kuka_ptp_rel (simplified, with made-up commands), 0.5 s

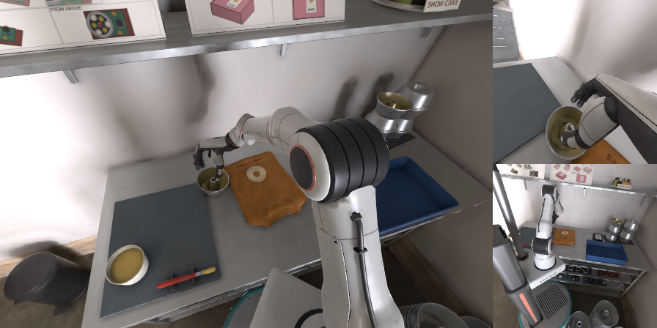R joints -45 34 94 45 45 -79, 408 564 978, -30 8 -95, 24 97 1, 79, tips 21 16 177, 33 117 178, 9 116 178, -14 57 94, -31 55 85. Torso joints 583. Base. Head 26 50. Camera 11 193 1645, 58 28 -77, 44 -90 0

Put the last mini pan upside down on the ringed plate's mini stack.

PTP_REL {A1 -4.55, A2 -4.38, A3 4.88, A4 -5.61, A5 -12.70, A6 1.04}
GRIP(45.3)
SET_thumb({thumb_x 0.0, thumb_y 14.8, thumb_z 0.0})
SET_index({index_x 0.0, index_y -14.9, index_z 0.1})
SET_middle({middle_x 0.0, middle_y -12.3, middle_z 0.1})
